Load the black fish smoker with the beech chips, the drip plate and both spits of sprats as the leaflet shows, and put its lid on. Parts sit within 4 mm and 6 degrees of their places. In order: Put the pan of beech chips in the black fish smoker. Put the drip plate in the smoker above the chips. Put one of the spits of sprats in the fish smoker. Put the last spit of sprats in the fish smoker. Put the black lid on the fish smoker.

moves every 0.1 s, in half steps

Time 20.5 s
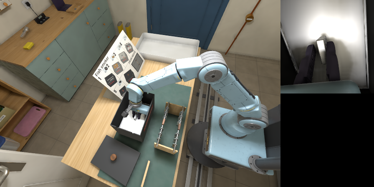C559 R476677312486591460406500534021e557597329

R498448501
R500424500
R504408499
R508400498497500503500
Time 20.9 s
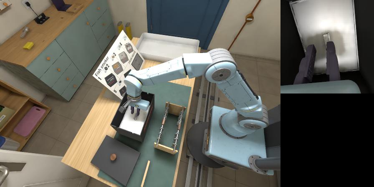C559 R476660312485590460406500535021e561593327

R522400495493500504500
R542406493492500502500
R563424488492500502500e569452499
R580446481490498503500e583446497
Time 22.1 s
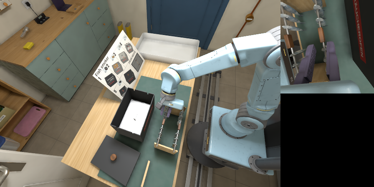C559 R515653305480582447406499535021e596572322

R502502499497500499500
hold
R500500500500500500500
R499508496
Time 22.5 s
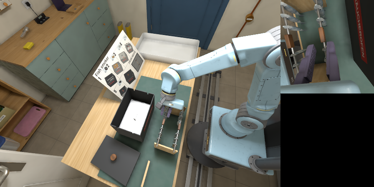C559 R515653304480582446406499535021e596572322

R498524488500498500500
R496536482
R496536482
R496530482
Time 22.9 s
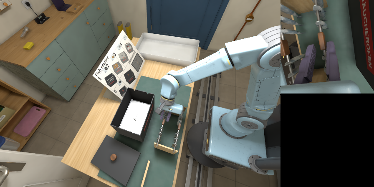C559 R514660301480582446406500534021e592573323

R497526484
R499524484
R500522485
R499514490
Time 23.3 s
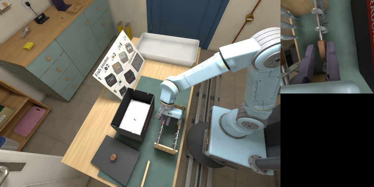C559 R514665298480582446406500534021e589574323

R498506494
hold
R500500500
hold
R500500500500500500479
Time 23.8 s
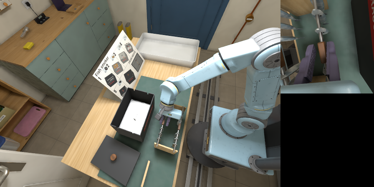C559 R514665297480582446406500534021e589575323

R500500500
hold
hold
hold
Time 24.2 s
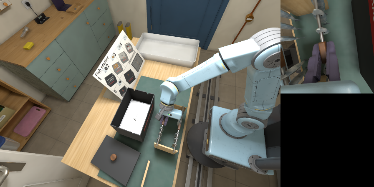C559 R514665297480582446406500534010e589575323

hold
R498490501
R498474501
R498450501
R496428501
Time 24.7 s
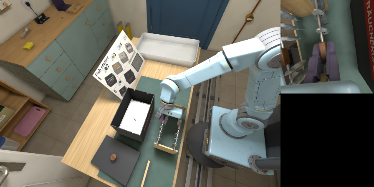C559 R513660297480582446406500534010e592573322

R489414506
R480406509
R474406510499498498500
R468406510
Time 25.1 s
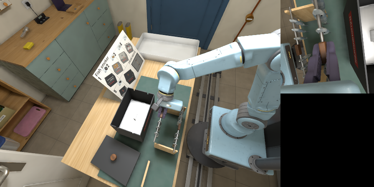C559 R510640299481582446406500533010e596571319

R459412515
R450420520
R436442525
R419472530e427540536
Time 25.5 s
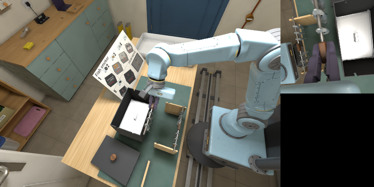C559 R499623303482582446406501533010e589574322

R421512529
R438552524
R466576511
R487586504
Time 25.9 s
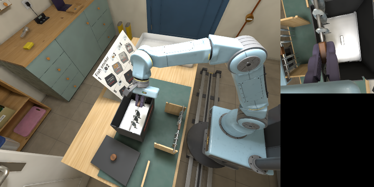C559 R485632308482582446406501533010e576582327

R500578500500502500500
R504556499
R502532499
R501512502
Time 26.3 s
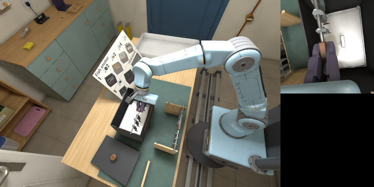C559 R485644308481582446406501534010e574584329

hold
hold
R500500500
R499506498
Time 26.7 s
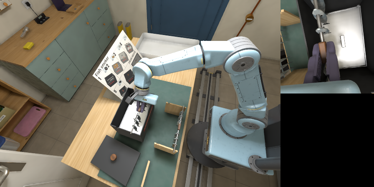C559 R485645308481582446406501534010e574584329

R501514497
R501520497
R502518499
R500518500
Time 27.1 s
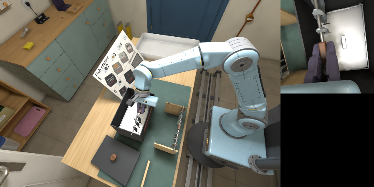C559 R486649307481582446406501534010e573584329

R500518500
R500518500
R500518500
R500514500
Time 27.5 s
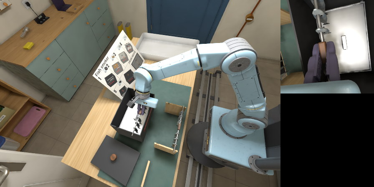C559 R486653307481582446406501534010e572585329

R500508500
hold
hold
R500500500501500502512
hold
